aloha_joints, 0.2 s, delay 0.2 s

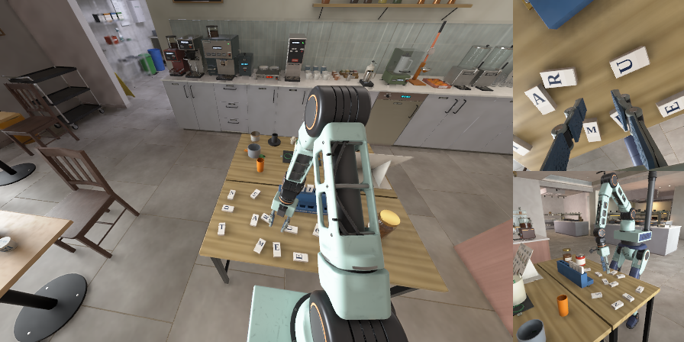R joints -8 48 2 117 17 22 10, 400 97 65, -13 11 -99, -30 -95 -7, 47. Torso joints 379. Base. Camera 0 146 822, 70 9 -71, 13 -99 0
[-0.140, 0.843, 0.026, 2.048, 0.299, 0.378, 0.175, 0.34, 0.379, 0.000, 0.000, 0.000]

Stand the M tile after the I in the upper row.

[-0.166, 0.953, 0.049, 1.896, 0.334, 0.693, 0.263, 0.34, 0.379, 0.000, 0.000, 0.000]
